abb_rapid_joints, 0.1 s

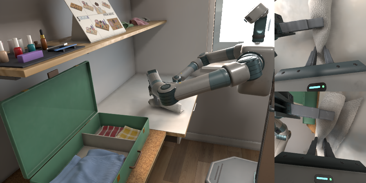R joints 71 29 -101 92 -27 27 -1, 564 105 58, -11 93 -35, 4 -35 -94, 25. L joints 71 33 -77 91 84 -75 61, 661 100 48, 4 -34 -94, -11 93 -34, 25. Torso joints 685. Base. Camera 38 1424 738, 48 -79 -38, -87 -49 -7
T_ROB_R: MoveAbsJ [71.2,28.6,-100.6,91.8,-27.3,27.1,-0.9], vmax, fine, tool0;
T_ROB_R: g_MoveTo 24.7;
T_ROB_L: MoveAbsJ [71.2,33.1,-76.7,90.8,83.5,-75.0,61.4], vmax, fine, tool0;
T_ROB_L: g_MoveTo 25.0;
Set_torso [685.3];
Set_base [0.0,0.0,0.0];

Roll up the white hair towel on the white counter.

T_ROB_R: MoveAbsJ [70.8,27.9,-100.6,91.3,-27.4,26.9,-0.9], vmax, fine, tool0;
T_ROB_R: g_MoveTo 24.4;
T_ROB_L: MoveAbsJ [70.8,33.5,-76.7,90.8,83.4,-74.8,61.0], vmax, fine, tool0;
T_ROB_L: g_MoveTo 24.7;
Set_base [-0.1,-0.1,0.0];
